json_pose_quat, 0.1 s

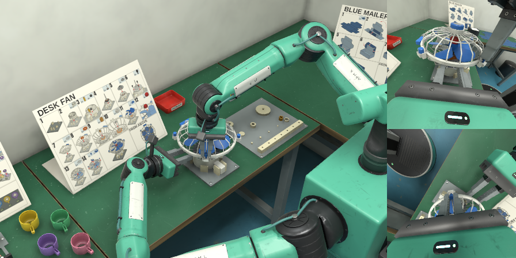R 513 128 153, 0 0 -100, 72 69 0, 10. L 588 148 102, -2 -97 -25, -100 2 1, 31. Base. Camera -219 899 1168, 54 -53 -65, -69 -72 1
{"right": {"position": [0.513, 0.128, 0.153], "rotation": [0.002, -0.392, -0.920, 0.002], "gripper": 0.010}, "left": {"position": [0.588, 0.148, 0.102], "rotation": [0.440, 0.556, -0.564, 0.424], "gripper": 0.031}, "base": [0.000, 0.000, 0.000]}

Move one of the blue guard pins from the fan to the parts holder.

{"right": {"position": [0.512, 0.121, 0.181], "rotation": [0.001, -0.392, -0.920, 0.000], "gripper": 0.000}, "left": {"position": [0.587, 0.148, 0.101], "rotation": [0.435, 0.554, -0.568, 0.426], "gripper": 0.001}}
